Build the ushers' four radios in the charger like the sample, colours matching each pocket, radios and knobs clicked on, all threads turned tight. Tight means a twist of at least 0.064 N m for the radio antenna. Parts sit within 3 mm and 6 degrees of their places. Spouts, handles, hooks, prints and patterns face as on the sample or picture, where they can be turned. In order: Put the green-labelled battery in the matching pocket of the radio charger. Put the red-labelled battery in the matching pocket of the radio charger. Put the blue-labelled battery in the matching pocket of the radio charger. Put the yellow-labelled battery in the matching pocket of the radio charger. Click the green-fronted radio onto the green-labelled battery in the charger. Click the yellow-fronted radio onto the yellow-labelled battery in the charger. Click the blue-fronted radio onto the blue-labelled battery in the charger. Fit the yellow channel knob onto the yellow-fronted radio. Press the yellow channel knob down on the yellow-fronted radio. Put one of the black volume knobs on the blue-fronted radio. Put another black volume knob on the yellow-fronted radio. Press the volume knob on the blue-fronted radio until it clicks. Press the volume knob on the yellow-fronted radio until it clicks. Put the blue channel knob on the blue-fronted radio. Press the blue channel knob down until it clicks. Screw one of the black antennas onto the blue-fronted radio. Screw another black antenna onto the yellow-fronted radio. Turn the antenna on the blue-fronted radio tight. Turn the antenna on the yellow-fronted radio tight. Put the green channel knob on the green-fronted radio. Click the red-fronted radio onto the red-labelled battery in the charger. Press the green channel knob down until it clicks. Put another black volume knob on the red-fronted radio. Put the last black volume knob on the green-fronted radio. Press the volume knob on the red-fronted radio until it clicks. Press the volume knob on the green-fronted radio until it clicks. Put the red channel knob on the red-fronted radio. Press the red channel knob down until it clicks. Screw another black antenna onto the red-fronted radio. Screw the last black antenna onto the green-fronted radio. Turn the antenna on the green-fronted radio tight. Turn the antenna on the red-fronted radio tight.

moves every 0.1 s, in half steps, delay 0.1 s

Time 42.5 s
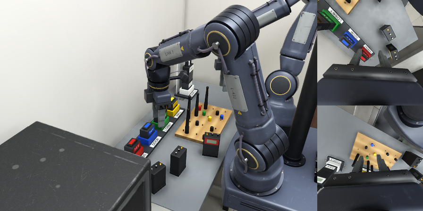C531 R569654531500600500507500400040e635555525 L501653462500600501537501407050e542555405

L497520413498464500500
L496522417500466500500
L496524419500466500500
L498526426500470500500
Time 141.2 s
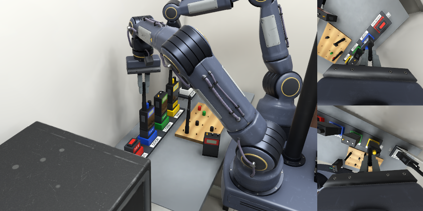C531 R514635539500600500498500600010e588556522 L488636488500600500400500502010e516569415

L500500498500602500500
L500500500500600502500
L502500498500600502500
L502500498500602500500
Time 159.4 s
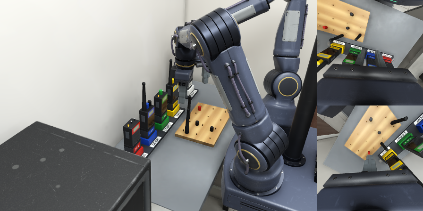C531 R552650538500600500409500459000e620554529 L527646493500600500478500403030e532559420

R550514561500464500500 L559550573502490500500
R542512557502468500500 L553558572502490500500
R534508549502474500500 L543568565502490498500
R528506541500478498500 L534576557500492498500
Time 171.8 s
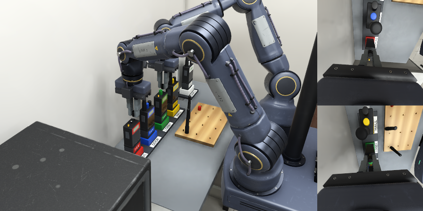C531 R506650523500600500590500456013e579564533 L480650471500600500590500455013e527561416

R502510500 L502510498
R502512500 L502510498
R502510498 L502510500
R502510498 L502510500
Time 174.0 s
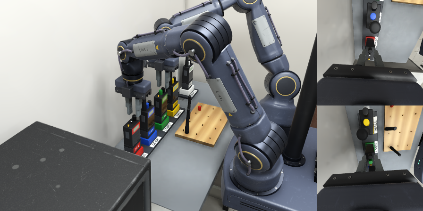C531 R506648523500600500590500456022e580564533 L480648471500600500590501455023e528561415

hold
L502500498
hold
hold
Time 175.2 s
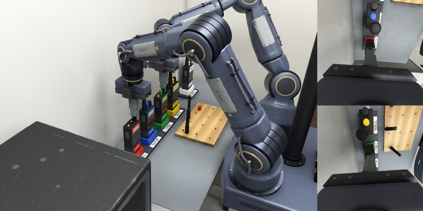C531 R506649523500600500590500456000e579564533 L480649472500600500590501455000e528561416

R502530500 L502530498e485510503
R502536500 L500536498
R502540500 L500540498
hold
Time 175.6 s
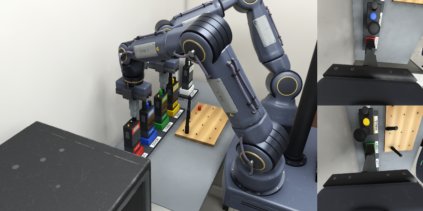C531 R506649523498600501590502456000e579564533 L481649472498600501590502456000e527561415

hold
R502520500 L500520498
R502500500 L502500498
R504486499 L505488497
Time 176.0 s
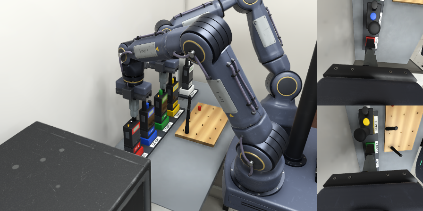C531 R506649523500600500590500456000e579564533 L480649471500600500590501456000e527562415

R509472498500500500530 L513478497
R528460492 L537476490500502500500
R551458491 L562484481500504500500
R577472493 L580494475500506500500
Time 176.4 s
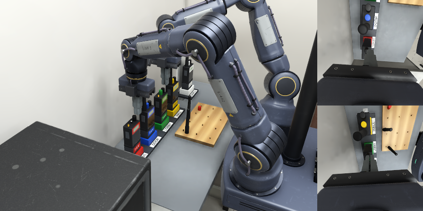C531 R511642522500600500590500456016e586561532 L487646469500600500589500454000e532559411

R595490499 L592502474500508500500
R597506514 L596508473500508500500
R594518529 L594512472500508500500
R584532544 L594516474500506500500
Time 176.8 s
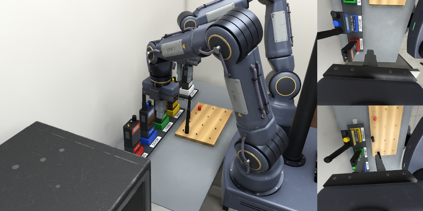C531 R532643525499600500590501456030e605556533 L508647464499600500586501449000e543555402

R572542555 L594518474500506500500
R560554563 L597518471500508498500
R546564562 L595516470500508498500
R533576555 L588516473498506500500
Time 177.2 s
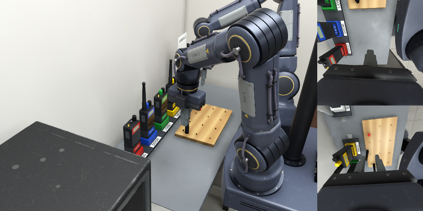C531 R544655538500600500590500456030e612556534 L529651458499600501583501444000e552554394

R524582547 L577514478498506500500
R517584535 L564510482
R510578521 L549508484500504498500
R506568512 L536506488
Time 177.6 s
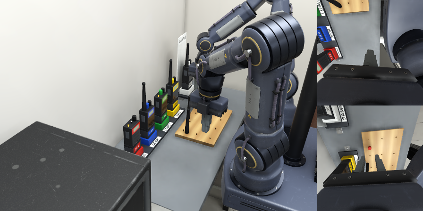C531 R548673546500600500590500456030e603559540 L543654454499600500581500441000e556554389

R503552505 L522504493
R502538500 L513502497
R500522498
R500510498
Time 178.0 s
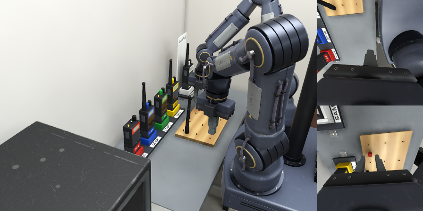C531 R548682547500600500590500456030e597562543 L545654454500600500581500441000e557554388

R502504498
hold
hold
hold
R500506498
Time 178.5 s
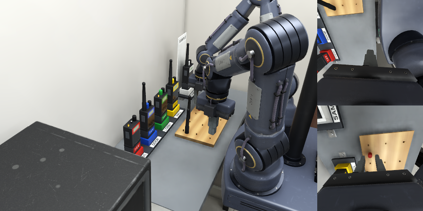C531 R548683547500600500590500456030e596562543 L545654454500600500581500441000e556554388

R500514498
R502522500
R502526500
R502524498
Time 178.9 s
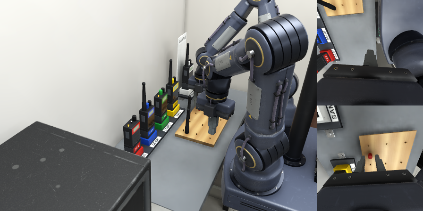C531 R548686547500600500590500456030e593564544 L545654454500600500581500441000e556554388

R500516498
R502508498
hold
hold
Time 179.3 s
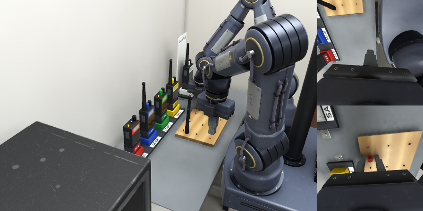C531 R548689547500600500590500456030e591565545 L545654454500600500581500441000e557554388

R500498498500500500470
hold
hold
hold
hold
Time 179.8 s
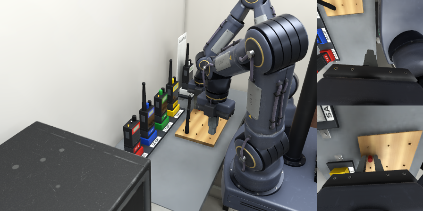C531 R548689547500600500590500456014e591565545 L545654454500600500581500441000e556554388

hold
R502496498
R502486498
R502470498
R499444494
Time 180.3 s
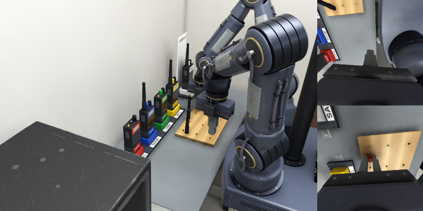C531 R548687547500600500590500456013e593564544 L545654454500600500581500441000e556554388

R497422487
R492410473
R487408460
R479412446
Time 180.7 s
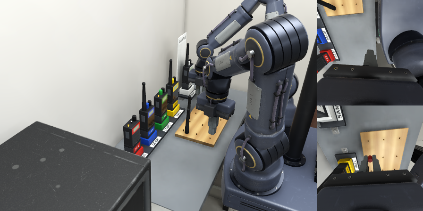C531 R547670543500600500590500456013e605558538 L545654454500600500581500441000e556554388

R474420433
R466428423
R459440417
R454450414
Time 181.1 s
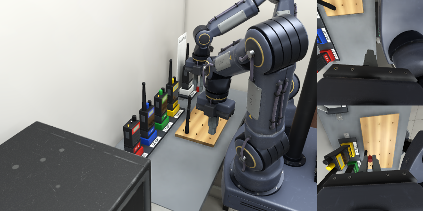C531 R540654528500600500590500456013e607556533 L545654454500600500581500441000e556554388

R452458415
R448464414
R442470413e438504474
R435474416
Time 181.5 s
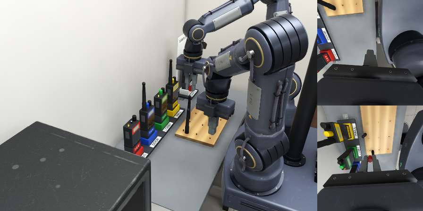C531 R529645509500600500590500456013e596556529 L545654454500600500581500441000e556554388

R430478419
R427480422
R425482425
R422486429
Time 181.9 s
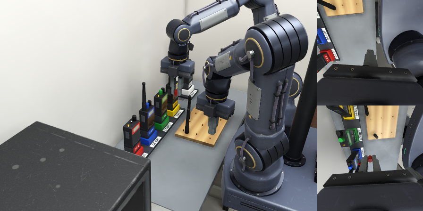C531 R514640491500600500590500456013e580560521 L545654454500600500581500441000e556554388

R417490432
R414494435
R413498441
R415506448
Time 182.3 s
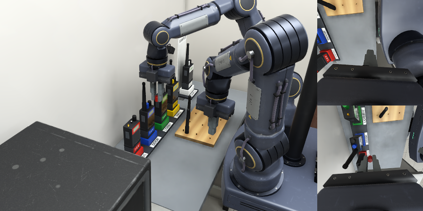C531 R495638476501600500590499456013e562569509 L545654454500600500581500441000e557554388

R422514456
R440526468
R459532481
R479530491
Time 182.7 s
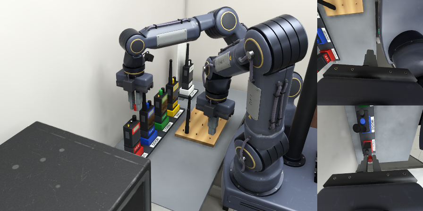C531 R480643468501600500590499456013e550581500 L545654453500600500581500441000e557554388

R495522497
R502512500
hold
hold
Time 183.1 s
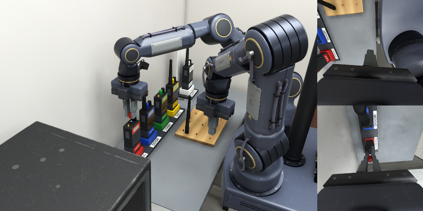C531 R478648467500600500590500456013e549582500 L545654453500600500581500441000e557554388

hold
hold
hold
R503498503
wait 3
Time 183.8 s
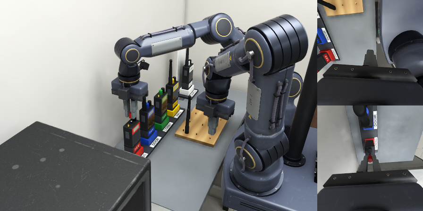C531 R478647467500600500590500456013e549582500 L545654453500600500581500441000e557554388

R504508501
R504516501
R503516503
R504512501
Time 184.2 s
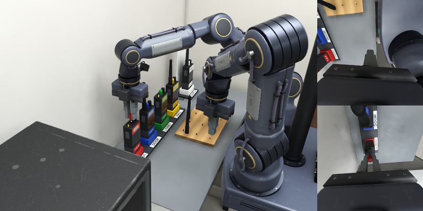C531 R478650467500600500590500456013e549582500 L545654453500600500581500441000e557554388

R502510500
R502510500
R504510501
R504510501
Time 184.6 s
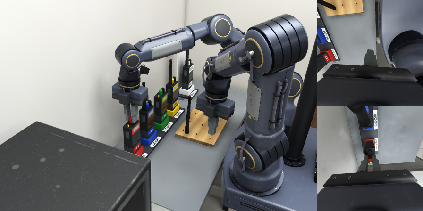C531 R478652467500600500590500456013e549582500 L545654453500600500581500441000e557554388

hold
hold
R502502500500500500510
hold
hold
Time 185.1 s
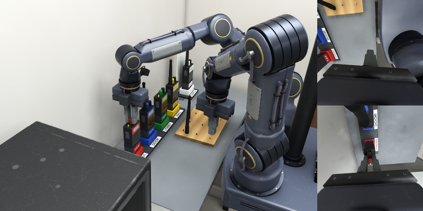C531 R478653467500600500590500456013e549583500 L545654453500600500581500441000e557554388

hold
hold
R504498501
R504490501
R502474500
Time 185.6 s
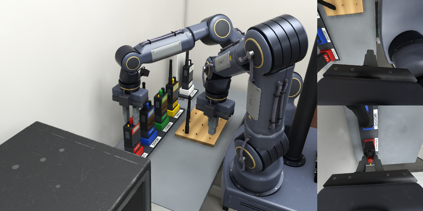C531 R478654467500600500590500456023e549582500 L545654453500600500581500441000e557554388

R502468500
R504476501
R502486500
hold
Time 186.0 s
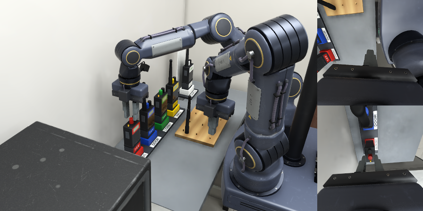C531 R478648467500600500590500456023e549582500 L545654453500600500581500441000e557554388

hold
R504498501
R504498501500500500477
hold
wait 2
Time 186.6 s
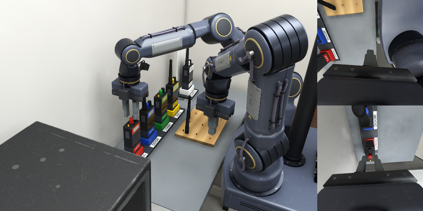C531 R478648467500600500590500456023e549582500 L545654453500600500581500441000e557554388

hold
hold
R502502500
R502508500
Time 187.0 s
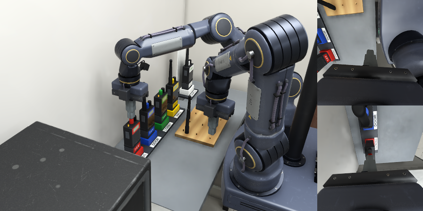C531 R478648467500600500590500456000e549582500 L545654453500600500581500441000e557554388

R504516501
R504524501
R504532501
R504536501
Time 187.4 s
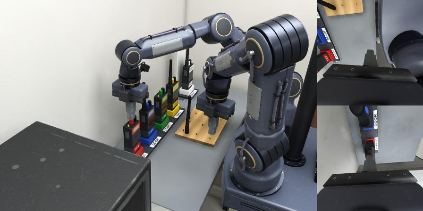C531 R478649467499600500590501455000e549582500 L545654453500600500581500441000e556554388

R504540501
hold
hold
R504518501
R504498501
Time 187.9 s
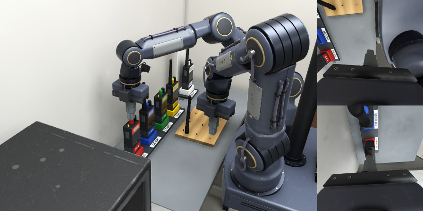C531 R478649467498600500590501455000e549582500 L546655453500600500581500441000e556554388

R505482503
R513470507
R537462519500496500500
R562464535500494500500
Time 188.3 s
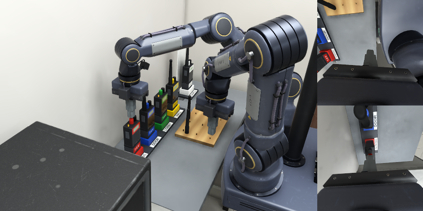C531 R480646468500600500590500456000e552578502 L545654453500600500581500441000e557554388

R579474549500492500500
R589486559500490500500
R590496565500490500500
R589502569500490500500
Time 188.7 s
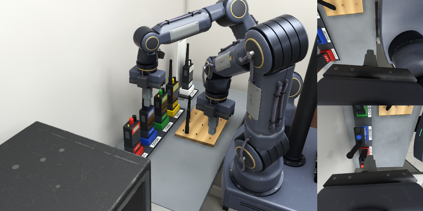C531 R497641479499600500592501462000e568565515 L545654454500600500581500441000e557554388

R588506575500490498500
R585510577500490498500 L502498502500500502527
R578512579500490498500 L499498512
R576512583500490500500 L494498527500498500500
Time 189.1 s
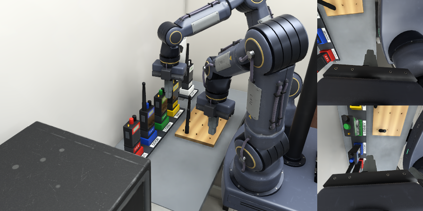C531 R515643496500600500595500469000e585559526 L545654454499600500581500441000e556554389

R570514588500490500500 L487496550500496500500
R566516587500490498500 L482492570500492500500
R562516590500490498500 L476492587500490500500
R561516594500490500500 L473492601502490500500
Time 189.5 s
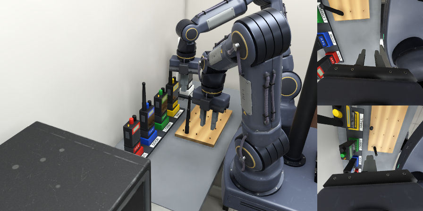C531 R529646515500600500597500476000e601556533 L541653466500600500583500445027e547553403

R556516597500490500500 L472492604502490500500
R551514593500492500500 L473494601502490500500
R544514594502492498500 L472500596500490502500
R538516586502492498500 L474504586500492502500
